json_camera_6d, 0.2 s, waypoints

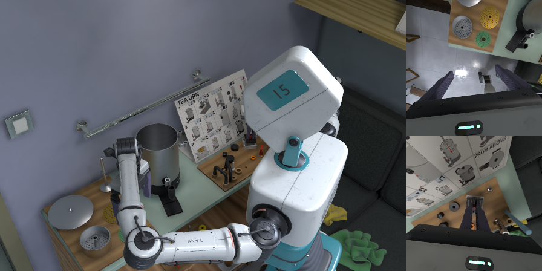R 220 -1 2025, -8 72 69, 99 1 10, 10. L -221 232 1402, -2 76 65, 51 -56 66, 128. Base. Camera 1384, 1 -76 -65
{"right": {"position": [0.220, -0.001, 2.025], "rotation": [-0.070, -0.697, 0.714, 0.995, 0.006, 0.103], "gripper": 0.010}, "left": {"position": [-0.221, 0.232, 1.402], "rotation": [-0.863, -0.340, 0.374, 0.505, -0.557, 0.659], "gripper": 0.128}, "base": [0.000, 0.000, 0.000]}

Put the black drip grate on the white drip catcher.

{"right": {"position": [0.219, -0.001, 2.025], "rotation": [-0.070, -0.697, 0.714, 0.995, 0.006, 0.103], "gripper": 0.000}, "left": {"position": [-0.221, 0.232, 1.402], "rotation": [-0.863, -0.340, 0.374, 0.505, -0.557, 0.659], "gripper": 0.128}, "base": [0.000, 0.000, 0.000]}
